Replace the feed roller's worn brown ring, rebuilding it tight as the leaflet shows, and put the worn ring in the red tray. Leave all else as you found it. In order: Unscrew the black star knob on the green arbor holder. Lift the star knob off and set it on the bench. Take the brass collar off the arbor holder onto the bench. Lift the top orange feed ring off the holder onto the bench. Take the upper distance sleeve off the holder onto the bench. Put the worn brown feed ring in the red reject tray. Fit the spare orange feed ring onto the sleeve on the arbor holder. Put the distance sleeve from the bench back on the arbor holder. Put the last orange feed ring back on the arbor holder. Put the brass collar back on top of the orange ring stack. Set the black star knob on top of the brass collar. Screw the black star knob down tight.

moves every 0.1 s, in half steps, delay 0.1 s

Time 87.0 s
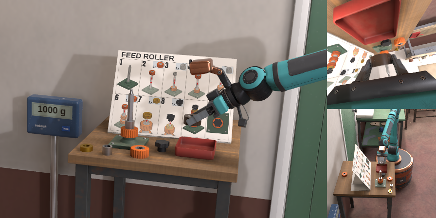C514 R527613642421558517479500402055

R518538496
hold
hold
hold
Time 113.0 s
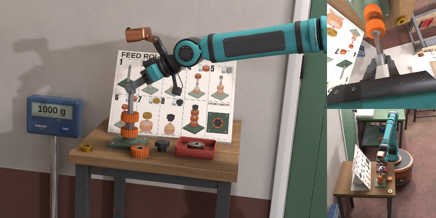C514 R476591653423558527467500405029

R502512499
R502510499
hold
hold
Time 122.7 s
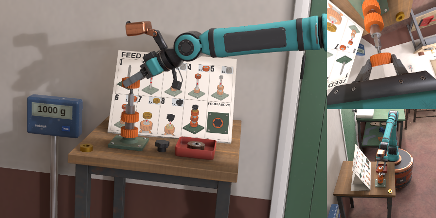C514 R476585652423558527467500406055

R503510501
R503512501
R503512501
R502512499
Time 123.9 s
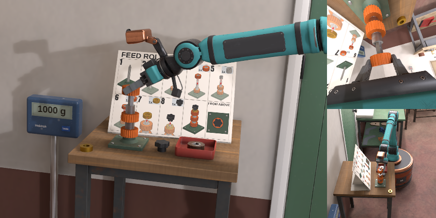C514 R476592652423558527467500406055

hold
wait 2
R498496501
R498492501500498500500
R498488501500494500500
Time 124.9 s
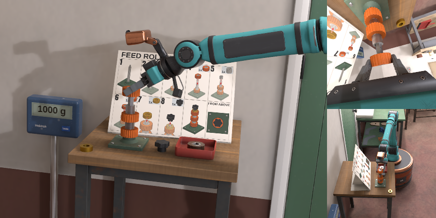C514 R477592652423559524470500404055

R500502500501494502500
R500508500
R498510501
hold
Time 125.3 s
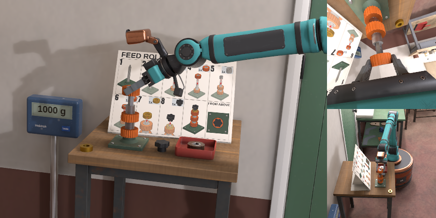C514 R476592652421558521475500403055

hold
hold
R497498503501502502500
R497492503501504502500
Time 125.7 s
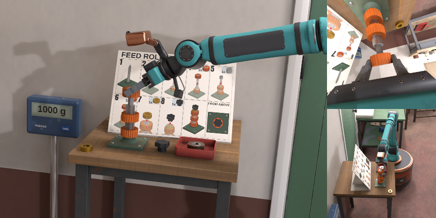C514 R477593652422559521475500403055

R497486503501508502500
R499484502501510502500
R499484502501514502500
R499490502501512504500
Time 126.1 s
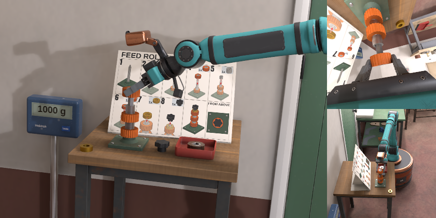C514 R476592652423559523471500404055

R498498501
R500504500501504502500
R500508500
R500510500
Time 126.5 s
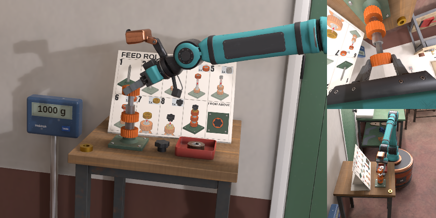C514 R476592652423558527467500406055

hold
hold
hold
hold
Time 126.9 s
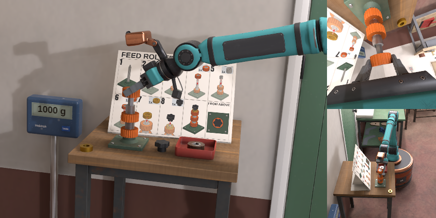C514 R477593652423558527467500406055

R498496501501498502500
R498492501501492502500
R498488501501486502500
R498484501501480502500
R497484499501474502500
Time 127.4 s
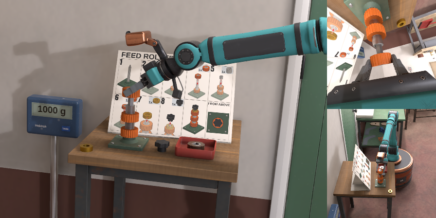C514 R477593652423559525469500405055

R498488501501474502500
R496496501
R498504500
R500508500
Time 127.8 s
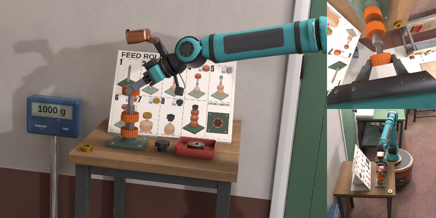C514 R476591652420559515481500402055

R500510500
R498510500
hold
hold
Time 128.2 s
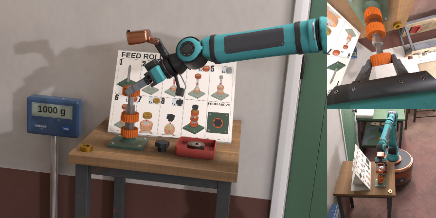C514 R477592652420558514483500401055

R496506503
R496502503500506500500
R496496503500512500500
R496492503500520500500
R498492502500524502500
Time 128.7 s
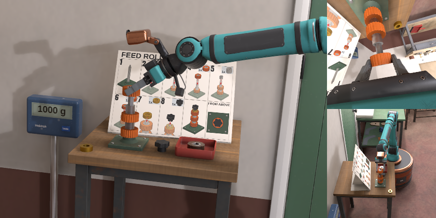C514 R476592652421559516480500402055

R498492502500526502500
R501498502501520502500
R500502500
R500506500
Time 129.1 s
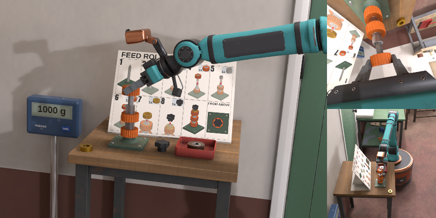C514 R476592653423558526468500405055

R500510500
hold
hold
hold
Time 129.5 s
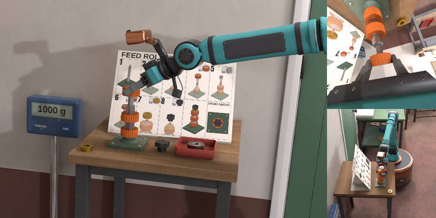C514 R477593652423558527467500406055

hold
R498500501
R500504500
R504508499
R504512499
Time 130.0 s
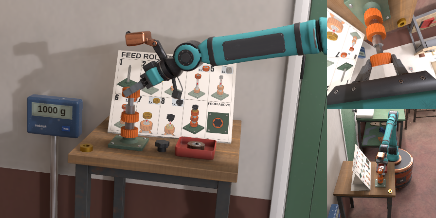C514 R477593652423559527467500406055

R504512499
R504512499
R504510499
R502510499
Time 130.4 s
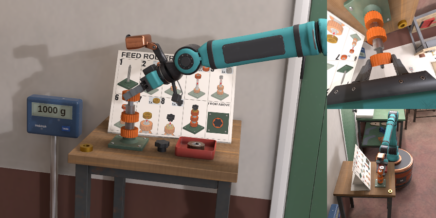C514 R477596652423558527467500406055

R502512499
R502512499
R502512499
R502512499
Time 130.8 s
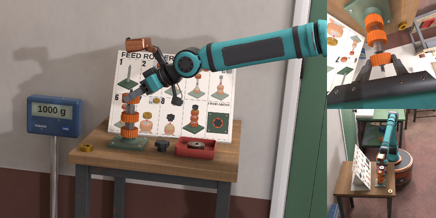C514 R477598652423558527467500406055

R502512499
hold
hold
hold
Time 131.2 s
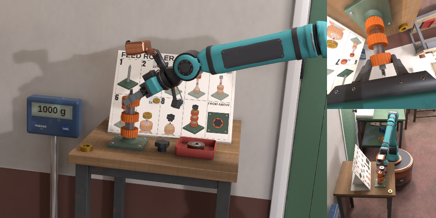C514 R477600652423558527466500406055

R502498499500500500515
hold
hold
hold
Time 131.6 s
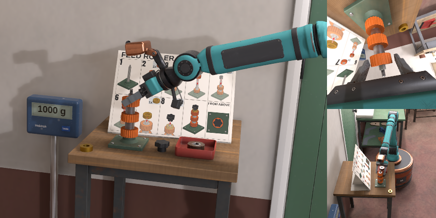C514 R476600652423558527467500406070

hold
R512490498
R525478493
R541464483
R554452472
R551464452500504500500
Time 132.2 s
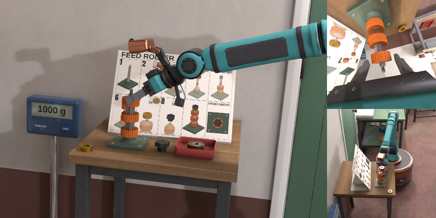C514 R480597651423558527466500406070

R542488426500506500500
R520518401500510500500
R498542386500512500500
R467560391500514500500
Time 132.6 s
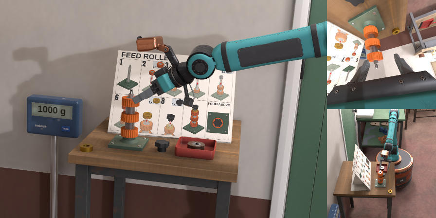C514 R486596640424558530463500407070

R435574410500516500500
R406580438500516500500
R386578466500516500500
R379574489500514500500
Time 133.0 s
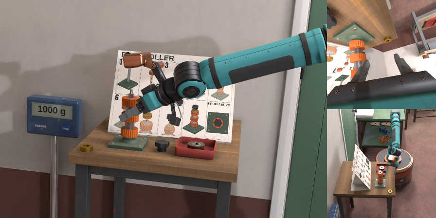C514 R476607627427558536456500410070

R382564506500512500500
R401552514501510502500
R425536514499508503500
R452522509
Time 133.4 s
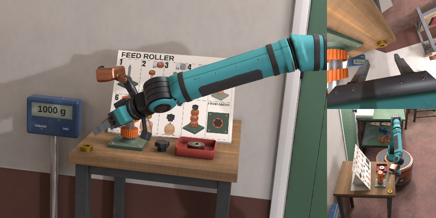C514 R458618627430559541450500413070

hold
hold
hold
hold
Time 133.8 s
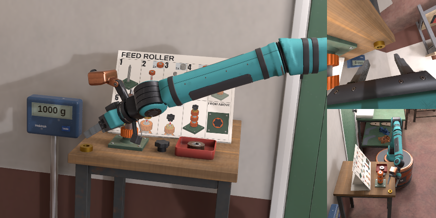C514 R453620628430558542449500414070

R496508505502500499488
R489518509
R480532514
R474544518
R470550520
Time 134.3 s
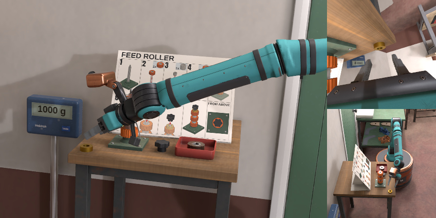C514 R452622628430558542449501414058

R470550520
R474542518
R480530514
R489516509
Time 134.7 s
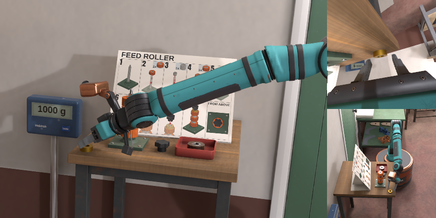C514 R447630631431558542449501414058

hold
hold
hold
hold
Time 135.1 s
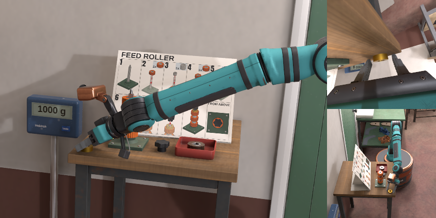C514 R445633632430558542449501414058

R503496501498500501460
R503496501498500501460
R503496501498500501460
R503494501500500500461
R503478501
